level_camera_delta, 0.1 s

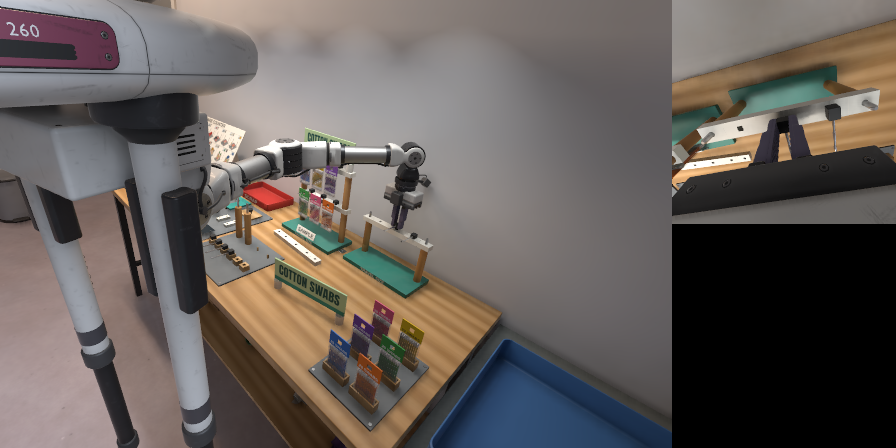R 243 449 934, 0 100 -1, 70 0 -72, 15. Base. Camera 1404, 4 45 89, 100 -10 0

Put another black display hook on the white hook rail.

R500506500500500500485 B500500500
